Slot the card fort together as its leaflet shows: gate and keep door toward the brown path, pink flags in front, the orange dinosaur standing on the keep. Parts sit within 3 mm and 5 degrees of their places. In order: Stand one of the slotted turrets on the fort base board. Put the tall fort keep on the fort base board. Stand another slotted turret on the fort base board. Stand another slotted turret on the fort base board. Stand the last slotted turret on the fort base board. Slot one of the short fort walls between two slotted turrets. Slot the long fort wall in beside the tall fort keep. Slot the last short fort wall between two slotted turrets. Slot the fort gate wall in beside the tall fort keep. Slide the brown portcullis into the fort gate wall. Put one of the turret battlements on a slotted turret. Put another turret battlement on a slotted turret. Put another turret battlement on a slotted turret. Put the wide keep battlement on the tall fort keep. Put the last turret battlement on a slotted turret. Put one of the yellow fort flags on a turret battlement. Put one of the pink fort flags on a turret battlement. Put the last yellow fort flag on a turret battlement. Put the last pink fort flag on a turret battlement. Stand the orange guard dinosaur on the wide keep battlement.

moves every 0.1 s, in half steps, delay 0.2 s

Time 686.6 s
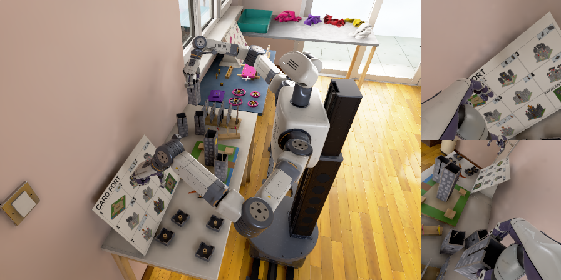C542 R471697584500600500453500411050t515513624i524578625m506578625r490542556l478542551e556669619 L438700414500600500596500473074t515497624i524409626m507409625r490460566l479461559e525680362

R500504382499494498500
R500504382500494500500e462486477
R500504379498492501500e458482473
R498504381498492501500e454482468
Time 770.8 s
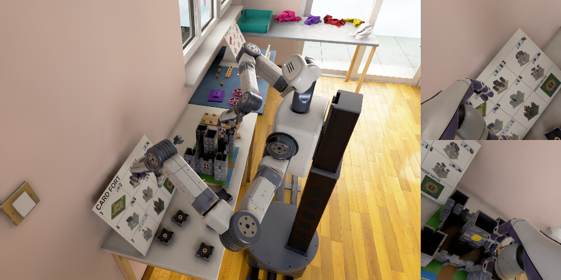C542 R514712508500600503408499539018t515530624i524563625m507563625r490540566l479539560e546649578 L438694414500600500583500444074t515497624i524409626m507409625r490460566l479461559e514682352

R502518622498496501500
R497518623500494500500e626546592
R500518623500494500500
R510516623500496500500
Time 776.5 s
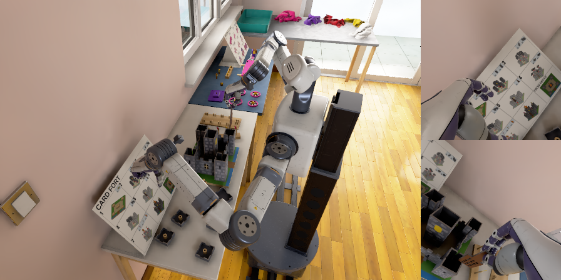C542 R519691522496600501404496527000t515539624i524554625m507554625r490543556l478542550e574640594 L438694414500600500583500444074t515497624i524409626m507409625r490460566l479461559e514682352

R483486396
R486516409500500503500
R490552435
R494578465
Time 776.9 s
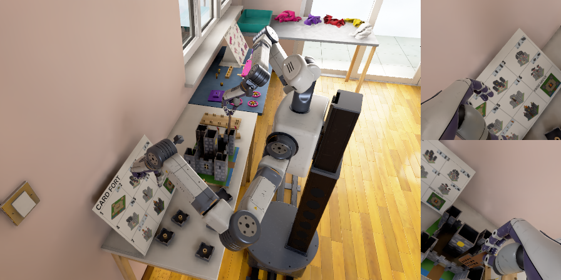C542 R516688502496600501404496527000t515539624i524554625m507554625r490543556l478542550e559630576 L438694414500600500583500444074t515497624i524409626m507409625r490460566l479461559e514682352

R498590491
R500594500e463528487
R501584502
R500564500
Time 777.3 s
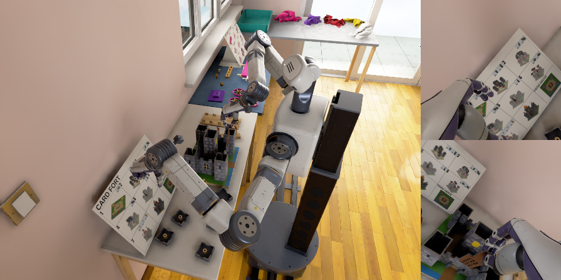C542 R515704498495600501404495527000t515539624i524554625m507554625r490543556l478542550e550634570 L438694414500600500583500444074t515497624i524409626m507409625r490460566l479461559e514682352

R500540500
hold
hold
hold
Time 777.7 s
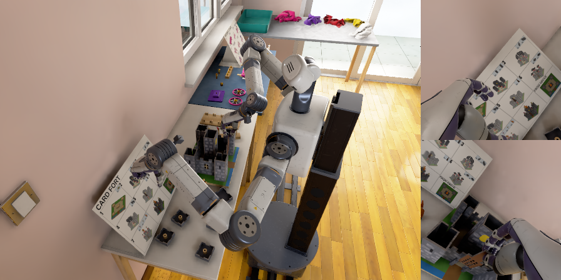C542 R515714498495600501404495527000t515539624i524554625m507554625r490543556l478542550e546638569 L438694414500600500583500444074t515497624i524409626m507409625r490460566l479461559e514682352

R500500500
hold
R496504501500498497500
R493504504500496497500
R490506503499496496500
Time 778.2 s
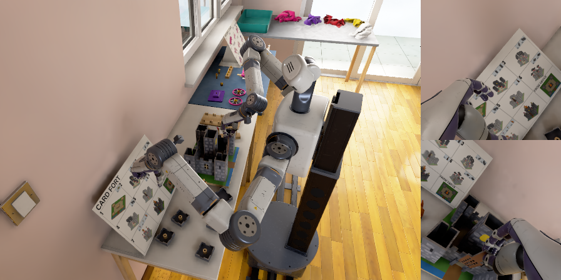C542 R515714498496600501404496526000t515539624i524554625m507554625r490543556l478542550e546638569 L438694414500600500583500444074t515497624i524409626m507409625r490460566l479461559e514682352

R490506503500496497500
R491508502500498497500
R496510501
R497512500
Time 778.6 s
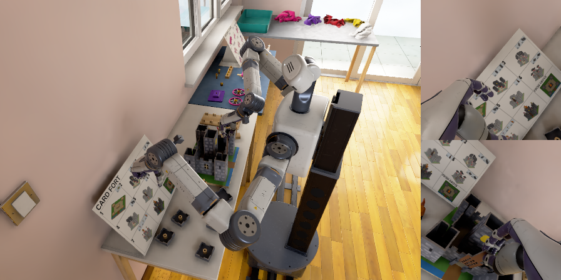C542 R513715498498600501403498524000t515539624i524554625m507554625r490543556l478542550e546640570 L438694414500600500583500444074t515497624i524409626m507409625r490460566l479461559e514682352

R500512500
R500512500
R500512500
R500508500
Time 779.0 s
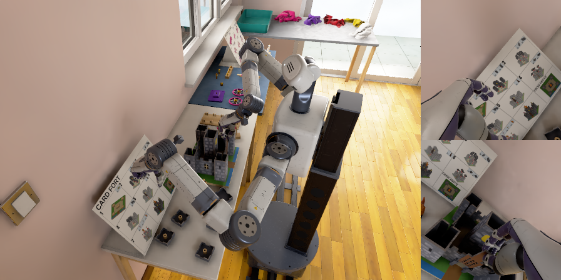C542 R513717498498600501403498524000t515539624i524554625m507554625r490543556l478542550e545641570 L438694414500600500583500444074t515497624i524409626m507409625r490460566l479461559e514682352

hold
Ri498494498m499495498
hold
hold
R500518500
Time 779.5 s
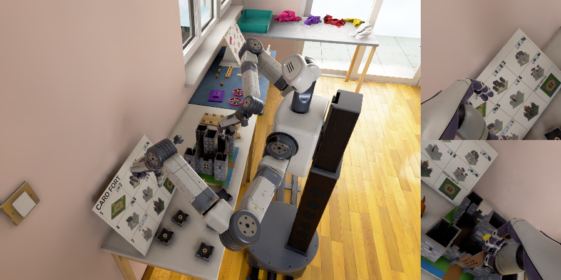C542 R513718498498600501403498524000t515539624i523554625m506554626r490543556l478542550e544642570 L438694414500600500583500444074t515497624i524409626m507409625r490460566l479461559e514682352

R500536500
R500552500
R500552500e478524490
R500544500e482520489
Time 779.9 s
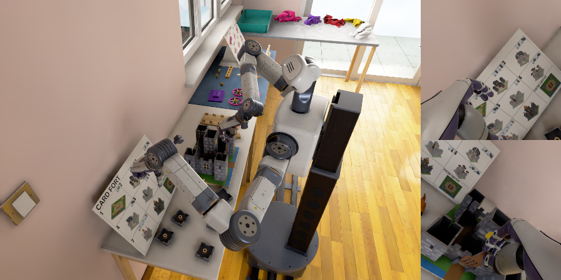C542 R513724498498600501403498524000t515539624i523554625m506554626r490543556l478542550e541645569 L438694414500600500583500444074t515497624i524409626m507409625r490460566l479461559e514682352

R502534499e485516492
R500524500e488514495
R500518500
hold
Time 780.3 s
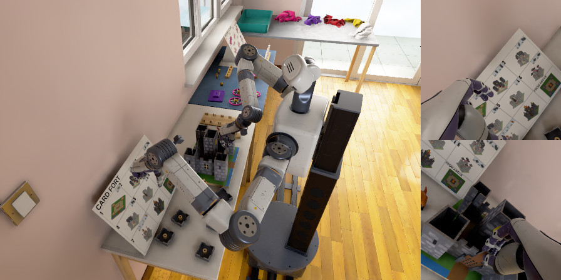C542 R513731498498600501403498524000t515539624i523554625m506554626r490543556l478542550e538648567 L438694414500600500583500444074t515497624i524409626m507409625r490460566l479461559e514682352

R500504500
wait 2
Rt501505498i500497499m500498499
Rt500499500i500499500m500499500
Rt500498500i500502500m500502500
Rt500496500i500505500m500505500
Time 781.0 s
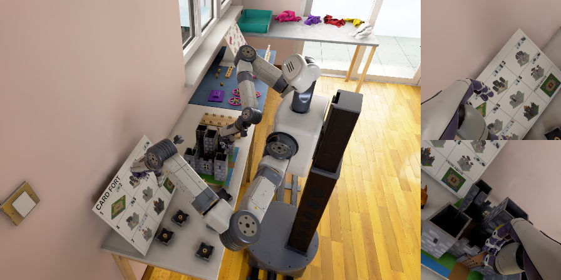C542 R513732498498600501403498524000t515538624i523554625m506554626r490543556l478542550e538649567 L438694414500600500583500444074t515497624i524409626m507409625r490460566l479461559e514682352

Rt500493500i500509500m500509500r500499502l500499501
Rt500494500i500507500m500507500r500497503l501498505
Rt500497500i500503500r500499505l500499504
Rr500499503l501498504
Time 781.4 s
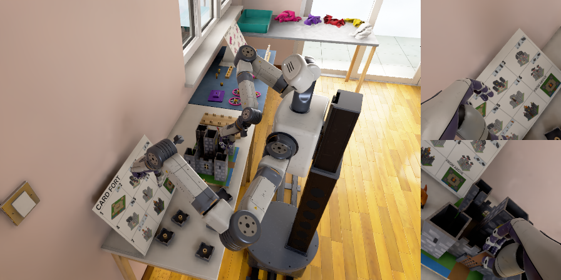C542 R513733498498600501403498524013t514532625i523561625m506561626r490542557l478541551e537649567 L438694414500600500583500444074t515497624i524409626m507409625r490460566l479461559e514682352

Rr500501504l501499504
Rr500501504l501499504
hold
Rr500500502
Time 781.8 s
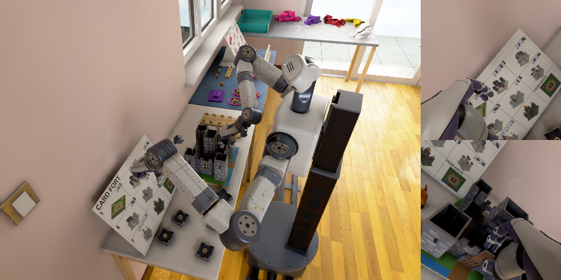C542 R513733498498600501403498524017t514531625i523562625m506563626r490541562l479539557e537649567 L438694414500600500583500444074t515497624i524409626m507409625r490460566l479461559e514682352

Rr500499501l500500501
Rr500499501
Rr500499501
R500496500 L500502500500502500500
R500480500 L502518493500512500500
R500458500 L505538488500526500500
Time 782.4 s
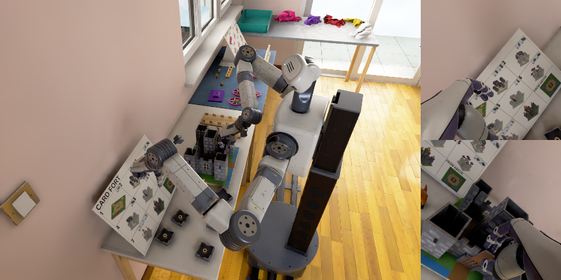C542 R513732498498600501403498524017t514531625i523562625m506563626r490541566l479539560e538649567 L438694414500600500582500443074t515497624i524409626m507409625r490460566l479461559e514682352

R500432500 L507564478500546500500
R498416504t501495500i500506500m500505500e544452521 L511584472500562500500
R495412522t501483500i500518500m500517500 L511598467500570500500
R492422546t500472500i500528500m500526500 L513602466500572500500
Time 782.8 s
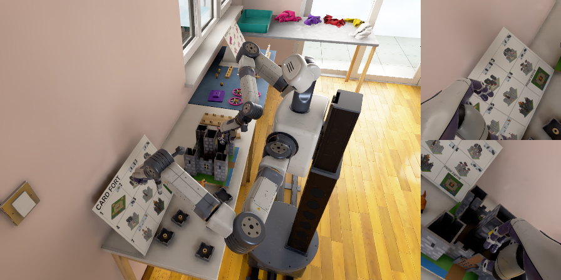C542 R513721499498600501403498524019t515530625i523563625m506564626r490540566l479539560e543643570 L439705411500600500564500423074t515497624i524409626m507409625r490460566l479461559e519682350

R486444580t500468500i500533500m500534500 L511604467500576500500
R482468602499500498500t500474498i500523499m500527499 L512602468500576500500
R478484616t500485498i500512498 L512604468500576500500
R479490618t500493498i500504498e593534584 L512604468500574500500
